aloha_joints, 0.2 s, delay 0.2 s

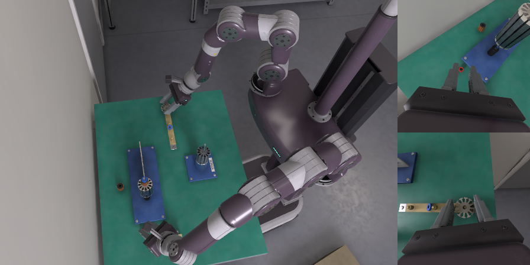R joints 35 3 80 87 142 31 9, 410 -342 32, 63 -5 -77, -7 -100 1, 47. L joints 8 68 9 55 60 51 66, 655 120 65, 29 -63 -72, -91 -42 1, 27. Torso joints 682. Base. Camera 696 417 1225, -26 -43 -86, -91 40 8
[0.137, 1.191, 0.165, 0.957, 1.041, 0.884, 1.154, 0.29, 0.604, 0.057, 1.401, 1.510, 2.471, 0.545, 0.160, 0.50, 0.682, 0.000, 0.000, 0.000]

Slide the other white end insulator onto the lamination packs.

[0.136, 1.191, 0.164, 0.956, 1.041, 0.884, 1.155, 0.29, 0.585, -0.078, 1.324, 1.676, 2.402, 0.511, 0.240, 0.39, 0.682, 0.000, 0.000, 0.000]
